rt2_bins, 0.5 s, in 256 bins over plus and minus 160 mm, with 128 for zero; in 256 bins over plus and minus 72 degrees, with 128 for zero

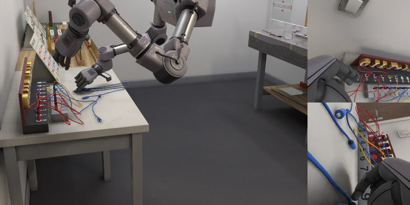R 451 -381 13, 73 -8 -68, 33 91 24, 8, tips 11 31 123, 22 65 125, 5 44 74, -11 40 66, -27 38 60. L 498 249 368, -33 -83 -46, -84 3 55, 96, tips 15 12 123, 26 -105 124, 5 -106 125, -16 -106 122, -40 -102 103. Base. Camera 580 1627 648, -25 -91 -34, -96 26 0

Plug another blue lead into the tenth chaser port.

0 128 128 128 128 128 128 253 127 134 128 127 123 128 128 128 128 128 128 128 128 128 128 128 128 128 128 128 128 0 128 128 128 128 128 128 128 128 128 128 128 128 128 128 128 128 128 128
